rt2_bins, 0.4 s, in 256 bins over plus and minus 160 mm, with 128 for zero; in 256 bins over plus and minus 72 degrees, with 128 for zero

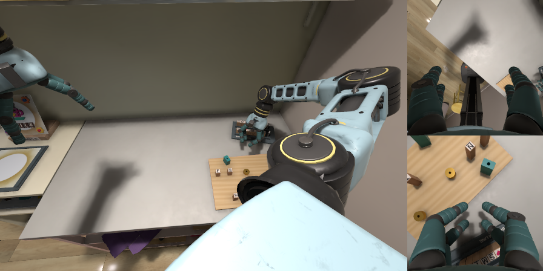R 270 -538 883, -2 39 -92, 100 7 0, 23, tips 19 -20 131, 19 19 131, -19 19 131, -19 -19 131. L 513 -31 1225, 0 0 -100, 0 -100 0, 112, tips 19 66 131, 19 -66 131, -19 -66 131, -19 66 131. Base. Camera 106 -61 1457, 44 -48 -76, -74 -68 0

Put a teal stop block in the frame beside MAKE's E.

0 129 155 128 125 127 158 203 128 128 128 128 128 128 128 128 128 128 128 128 128 128 128 128 128 128 0 128 128 128 128 128 128 128 128 128 128 128 128 128 128 128
